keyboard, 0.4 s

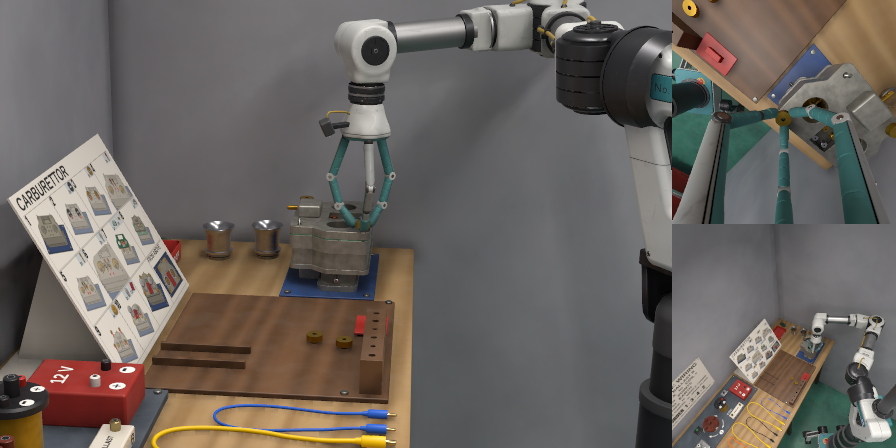R 55 522 1799, 0 100 0, -15 0 99, 18, tips 0 -16 199, 13 7 199, -14 8 199. Base. Camera 644, 1 28 96, 100 -2 0

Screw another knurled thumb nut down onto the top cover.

> e51 x15 thumb 0 -2 1 index 2 2 1 middle -2 1 1
